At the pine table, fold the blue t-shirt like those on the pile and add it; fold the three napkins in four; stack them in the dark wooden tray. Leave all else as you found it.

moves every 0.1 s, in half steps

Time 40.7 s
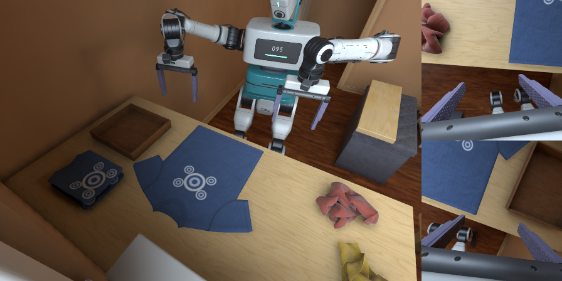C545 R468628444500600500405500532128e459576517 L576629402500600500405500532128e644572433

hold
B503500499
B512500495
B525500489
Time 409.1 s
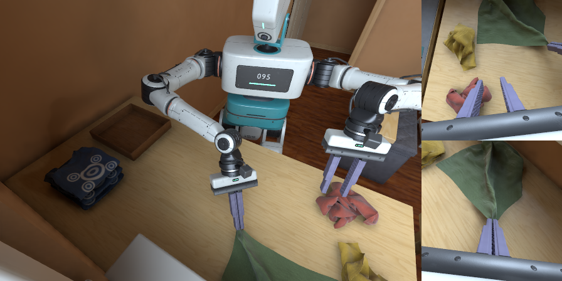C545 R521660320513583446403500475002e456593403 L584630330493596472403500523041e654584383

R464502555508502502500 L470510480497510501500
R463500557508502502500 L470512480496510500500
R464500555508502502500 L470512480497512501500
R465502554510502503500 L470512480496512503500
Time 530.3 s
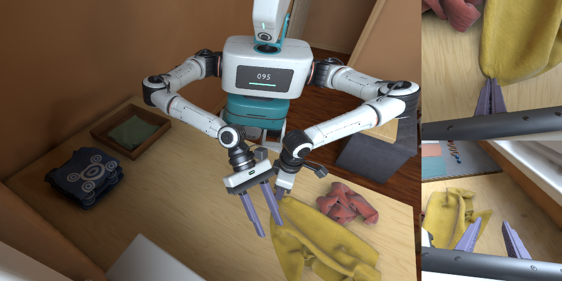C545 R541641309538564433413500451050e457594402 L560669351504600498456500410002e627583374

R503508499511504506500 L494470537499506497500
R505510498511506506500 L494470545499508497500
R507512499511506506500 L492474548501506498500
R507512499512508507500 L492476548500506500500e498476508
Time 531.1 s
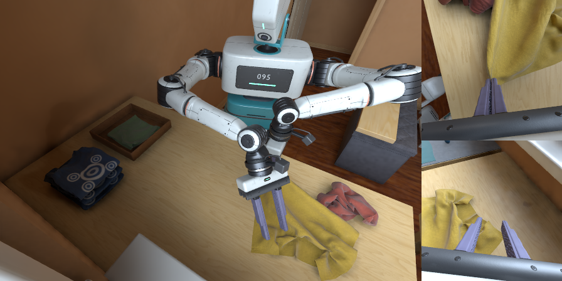C545 R545646309525578443408501461047e470591397 L557658371506600496448500414002e626573377

R510510503509504505500 L493490535500504500500
R508508502505504503500 L495494527
R507506499504504502500 L497496519501502498500
hold
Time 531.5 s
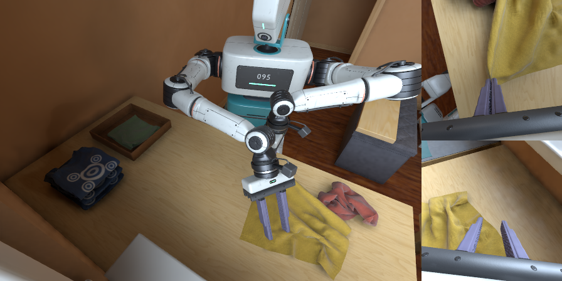C545 R547648309522581445407500463044e475591395 L556657377506600496447500415002e624571377

L499498502
hold
hold
R493502505504498502500
R483506511505496503497
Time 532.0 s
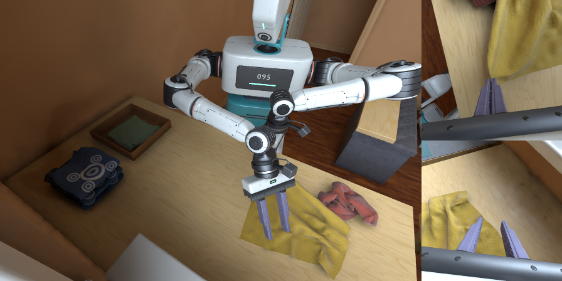C545 R546648309522581446407500463044e475591395 L555657377506600496447500415002e624571378

R471512516509492505500
R463520523515488506500
R460526524517488507500
R462530520516486508495
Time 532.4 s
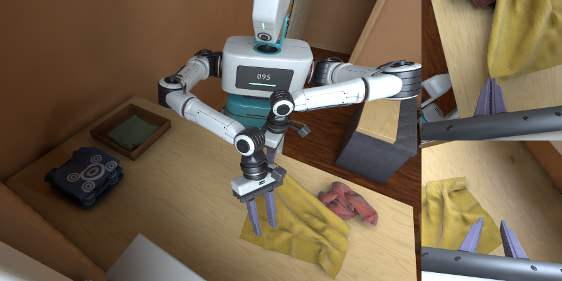C545 R539651313522586454410500457041e470592396 L555657377506600496447500415002e624571377

R466536518518486509500
R469542515520486509500
R475546509518488509500
R480546503513492509500
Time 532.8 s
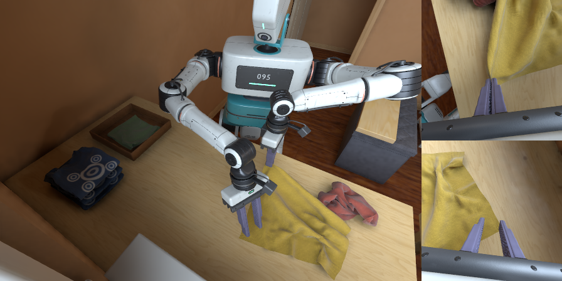C545 R531661317519593470416500446036e471596396 L555657376506600496447500415002e624571377

R489542499508496506500
R496530495504498502497
R500520496
R502514496499502502500e502516501
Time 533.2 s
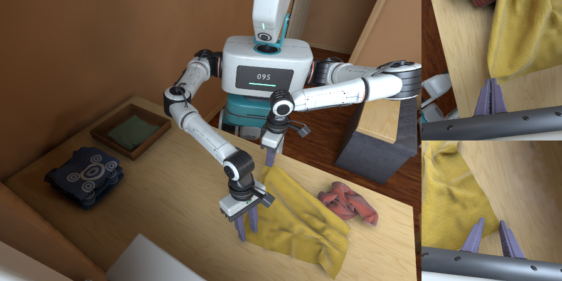C545 R530668317518595475417500445036e474600395 L555657377506600496447500415002e624571377

Re503512499
hold
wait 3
R500502500500500500490
hold
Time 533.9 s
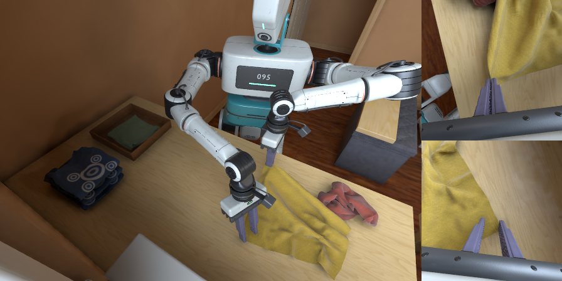C545 R530669316516595474416499445033e474601394 L555657377506600496447500415002e624571378

Re497510501
hold
L500502500
hold
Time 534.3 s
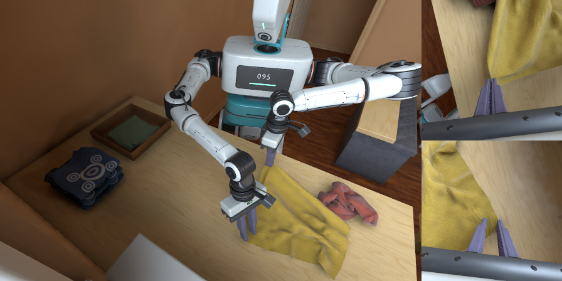C545 R530669316517595474416500445023e474602394 L556657377506600496447500415002e624571377

R500500500500500500491
hold
Re497490501
hold
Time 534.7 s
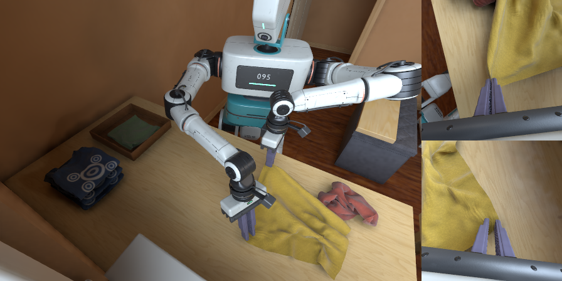C545 R530669316517595474416499445014e474602394 L555657377506600496447500415002e624571377

hold
hold
R500500500500500500493
R500500500500500500493
R500500500500500500493
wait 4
R500500500500500500495
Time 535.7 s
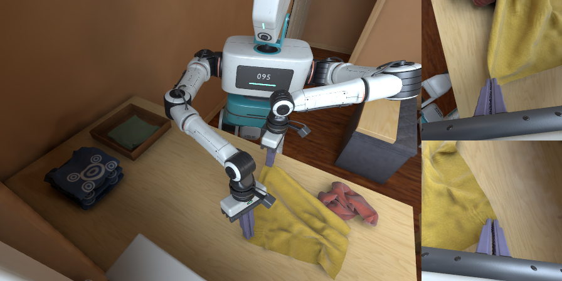C545 R530669316517595474416500445001e474602394 L555657377506600496447500415002e624571377

hold
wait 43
R500498500500500500506 L497502496
R500496500500500500514 L496504491
R499492502 L494508486500498500500
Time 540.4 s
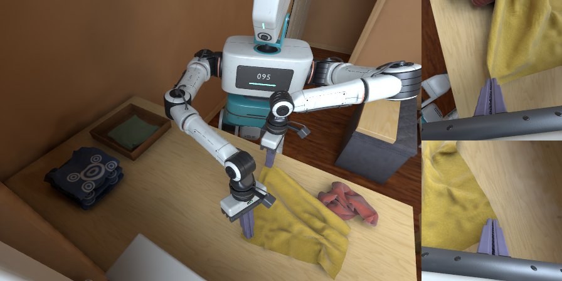C545 R530669316517595474416500445001e474602394 L555657376506600496447500415002e624571377

R499488502500500500524 L492512482
R499488502 L491514479500498500500
R501492503500500500506 L491514479
R502494501 L492512480499498502500
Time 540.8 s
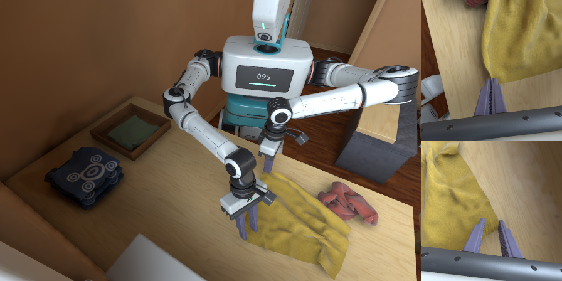C545 R530666317517595474416499445032e473600395 L553660371506600497448500415002e622574376

R502496501501500498503 L493510483
R504498502 L495506488500498500500
R502500501500500500500 L497504494
L497502496
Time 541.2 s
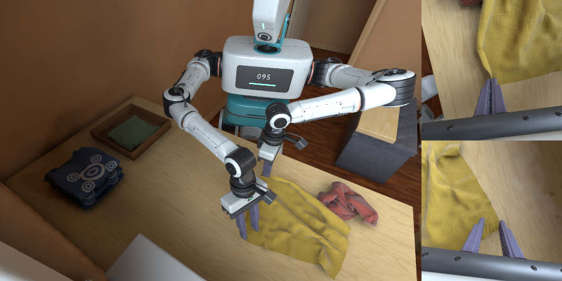C545 R530666317517595474416500445035e473600395 L552662368506600497449500414002e621575375

hold
L500500500
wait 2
R500502500
R502506501
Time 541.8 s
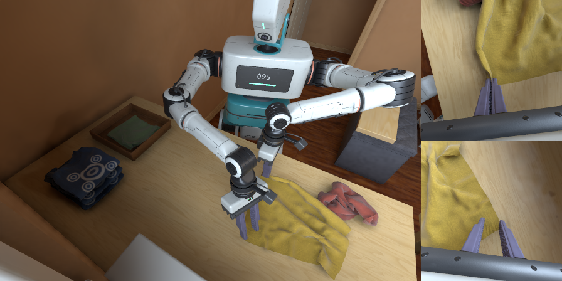C545 R531666317517595474416500445035e474600395 L552662368506600497449500414002e620575375

R504510500
R504512500
R504510500
R504508500
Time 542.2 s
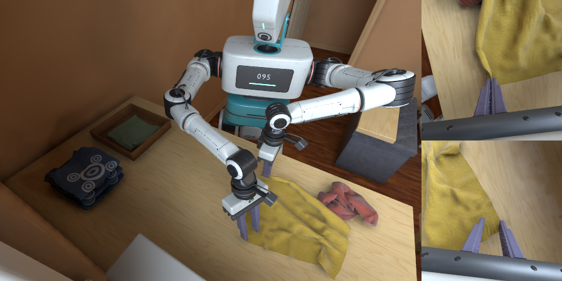C545 R532668317517595474416500445035e474601394 L552662368506600497449500414002e621575375

R502506501
R500506500
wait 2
R500502500500500500490
hold
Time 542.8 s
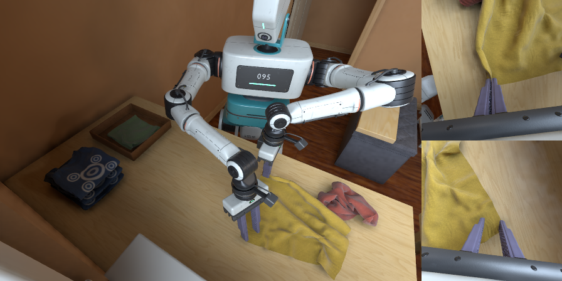C545 R532669317517595474416500445035e474602394 L552662368506600496449500414002e621575375

hold
hold
hold
hold
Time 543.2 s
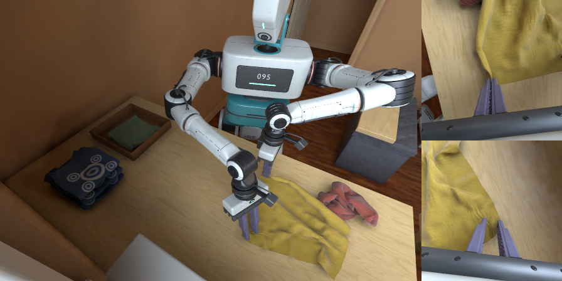C545 R532669317517595474416500445025e474602394 L552662368506600497449500414002e621575375

R500500500500500500490
hold
hold
hold
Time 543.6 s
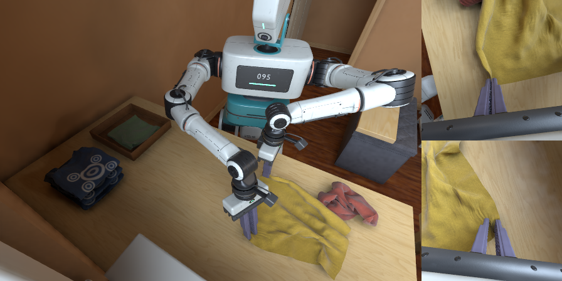C545 R532669317517595474416500445015e474602394 L552662368506600497449500414002e621575375

R500500500500500500493
R500500500500500500493
R500500500500500500495
hold
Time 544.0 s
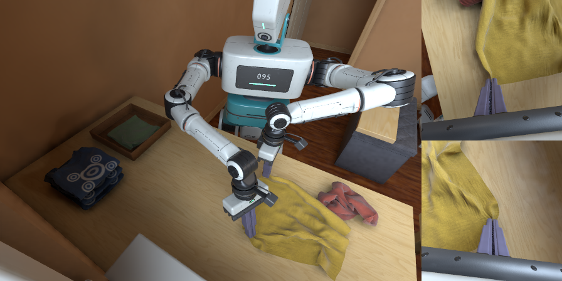C545 R532669317517595474416500445002e474602394 L552662368506600497449500414002e621575375

hold
hold
R501488498 L501494498
R500472496 L504486497
R497450494498502499500 L506472497499500497500
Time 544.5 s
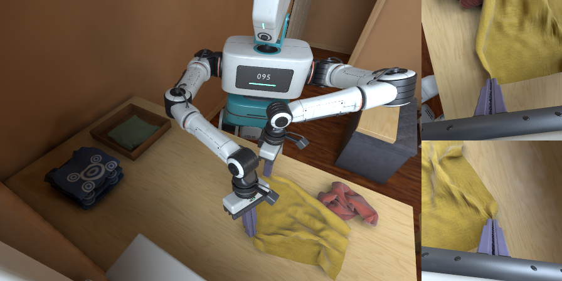C545 R532665317517595474416500445002e475600394 L553659368506600496449500414002e621575375

R497434494496504498500 L509460496497500496500
R496428495496504498500 L512454495497500496500
R497428496498504499500 L513450493
R497426496496508498500 L514446491497504496500e508470515
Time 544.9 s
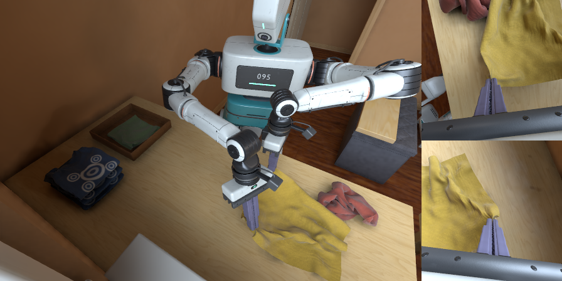C545 R531649316517594471414500448002e474593395 L555649366508600495449500414002e623570378

R497426501496512498500 L517442493497510494500
R494428506496514498500 L519436494497514494500
R492430507496516498500 L523432492497514494500
R491432509496516498500 L523430492497514494500
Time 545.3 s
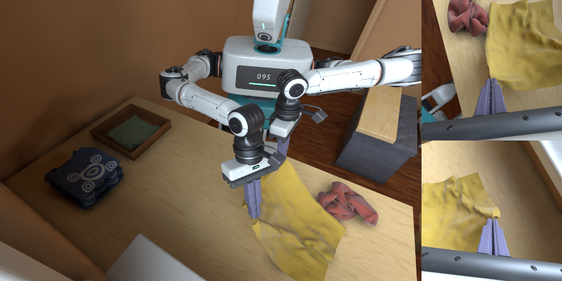C545 R530633317515593466409500459002e473585397 L560634365512599491441500419002e625564381

R489434512496516498500 L522430493496514495500
R486434513496518498500 L521430495496514495500
R484434517496520498500 L519430499495516493500e506468523
R483434523496522498500 L515432501495520493500
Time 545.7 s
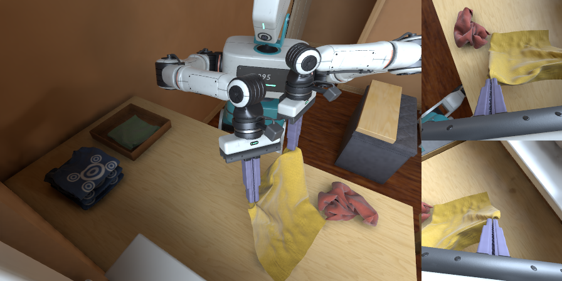C545 R526618320511591461404500472002e471577400 L564618364515598485431500427002e628558386

R481436531496524500500 L513436505494522494500
R480442537496526500500 L514442508492522494500
R479448543496526500500 L511448508492522494500e506468528
R480452550497524501500 L510452510494522494500e508464536
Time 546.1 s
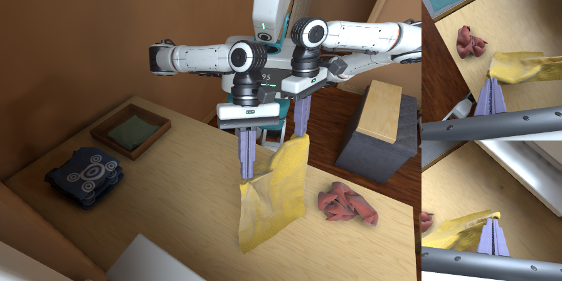C545 R522605329503590456400500491002e467569405 L566606366516596478420499440002e629552391

R480454555497524501500e481464531 L510454512494520494500e511470531
R482458556498524499500e480464533 L510458512493520496500e511474531
R479462557498524499500 L510460512493522496500e512474533
R479464561498524499500 L510464512496522495500e513480527
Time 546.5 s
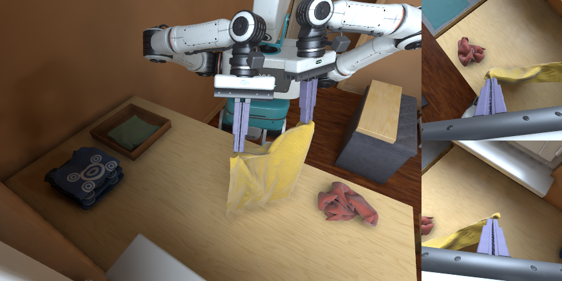C545 R518597340497589454400500508002e462562412 L568597368515595471412499453002e632546398

R482466563497526501500 L509466514495524497500
R482468563500528500500 L506466514494526499500
R483470566502526501500 L503468515494526499500
R485472567502526501500e500460538 L500472516495526497500
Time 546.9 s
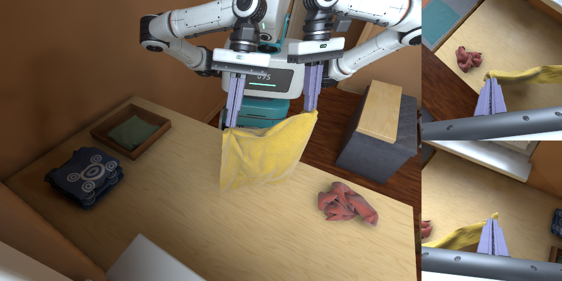C545 R513589354487588454404500527002e460556419 L570590372510593465404499471002e636544402

R486474569502526501500e505448555 L500474518495526497500
R489476571500526500500e506450557 L497478519496526500500
R490480570500526500500e506458553 L494482520496524500500
R490486561503522499500e507464547 L495486518496520498500
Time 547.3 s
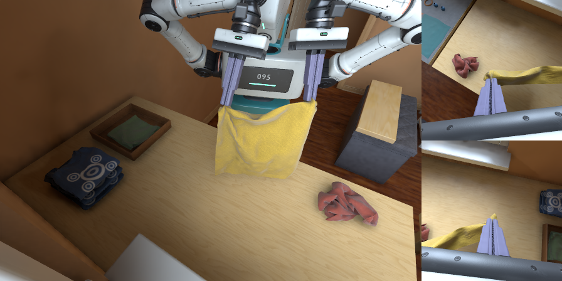C545 R510584372477588458412500548002e460545431 L569584376503591459400500492002e639544404

R492490550503518499500e504476536 L495488513496516498500
R495494536500512500500 L495492509498512499500
R498498524500508500500 L496496507498510499500
R498498512
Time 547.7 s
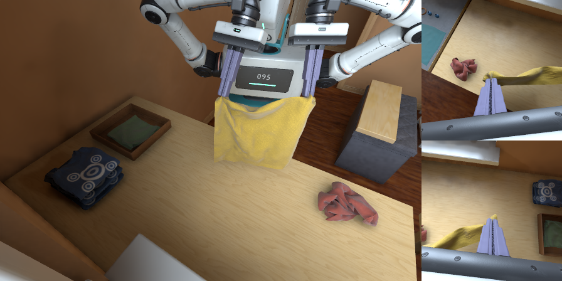C545 R509583379474588460417501555002e460541436 L568583378500591458400501501002e640544404

R500500504502502501500
R500500500
hold
hold
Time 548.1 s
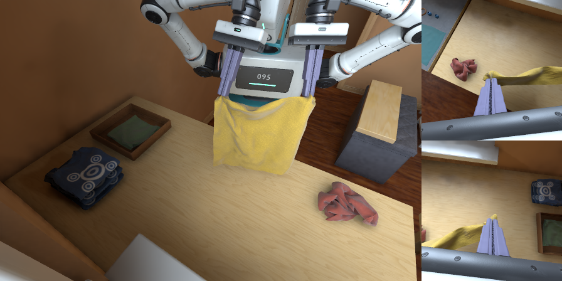C545 R509582379474588461417500556002e461541436 L568583378500591458400501501002e640544404

hold
hold
hold
hold
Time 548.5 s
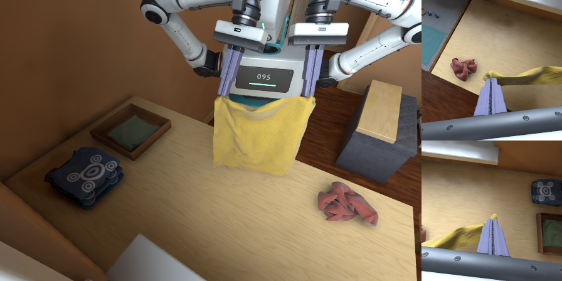C545 R509582379474588461417500556002e461541436 L568583378500591458400501501002e640544404

hold
hold
hold
hold
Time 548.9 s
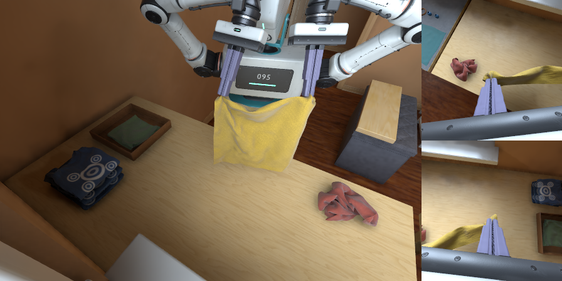C545 R509583379474588461417500556002e461541436 L568583378500591458400501501002e640544404

hold
hold
hold
hold
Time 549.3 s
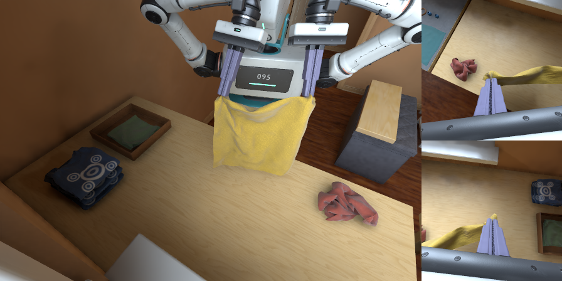C545 R509582379474588461417500556002e461541436 L568583378500591458400501501002e640544404

hold
hold
hold
hold
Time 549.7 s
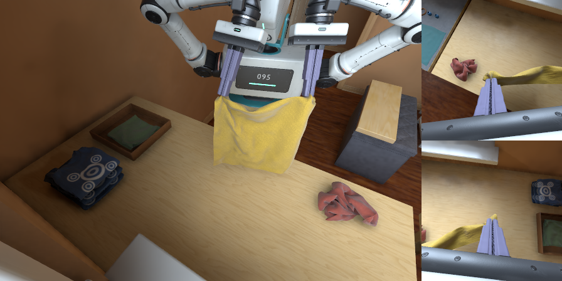C545 R509582379474588461417500556002e461541436 L568583378500591458400501501002e640544404

hold
hold
hold
hold
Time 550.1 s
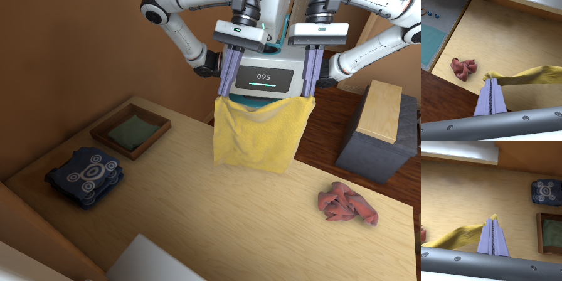C545 R509582379474588461417500556002e461541436 L568583378500591458400501501002e640544404

hold
hold
hold
hold
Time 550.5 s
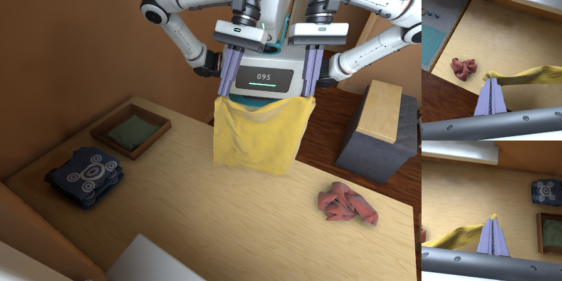C545 R509582379474588461417500556002e461541436 L568583378500591458400501501002e640544404

hold
hold
hold
hold
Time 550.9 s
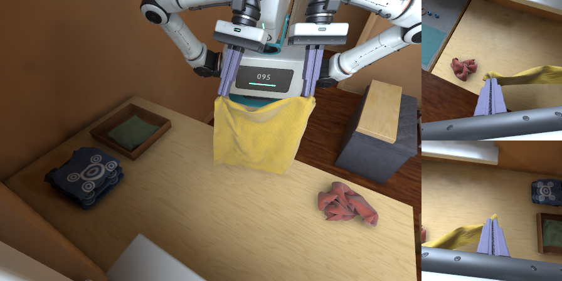C545 R509582379474588461417500556002e461541436 L568583378500591458400501501002e640544404

hold
hold
hold
hold
hold
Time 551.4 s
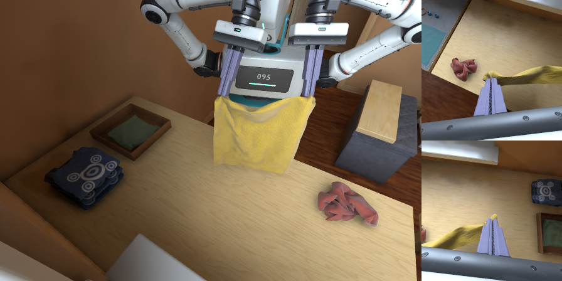C545 R509582379474588461417500556002e461541436 L568583378500591458400501501002e640544404

hold
hold
hold
hold
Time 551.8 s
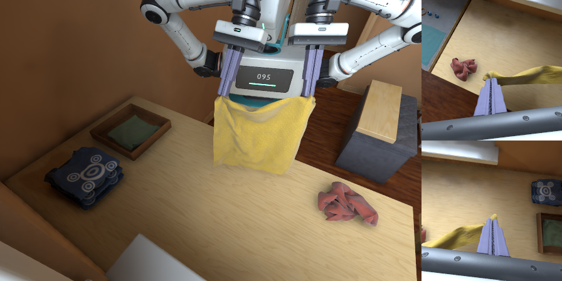C545 R509582379474588461417500556002e461541436 L568583378500591458400501501002e640544404

hold
hold
B500500498
B500500489
B500500475
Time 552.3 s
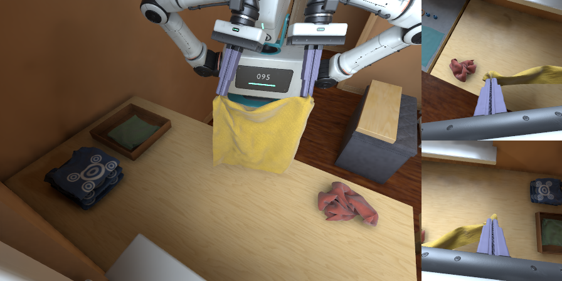C545 R507582380473588461418500557002e460541438 L566583378499591458400500503002e639544403

B500500461
B500500449
R499500502 L497500501 B500500440
B500500433
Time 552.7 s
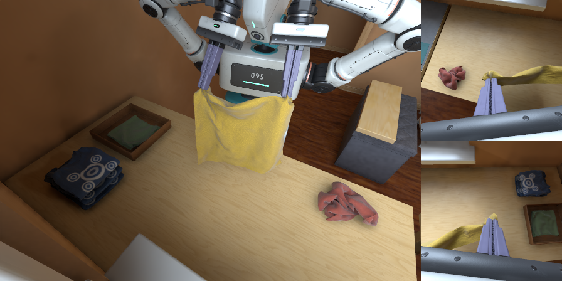C545 R493583390467588466429500570002e456541452 L550583378492591458402501519002e628544392

R499500502 B500500430
B500500429
B500500432
B500500438
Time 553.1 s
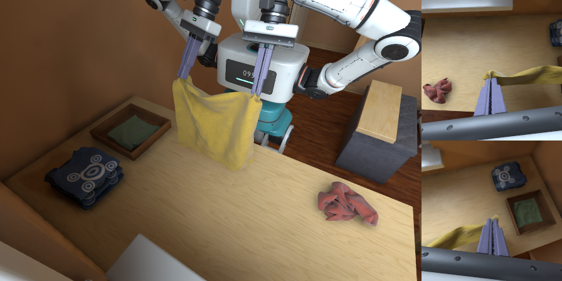C545 R478583404461588473443500582002e455541475 L532583381485591461407501538002e609544378

B500500447
B500500458
B500500471
R501500498 L501500498 B500500486
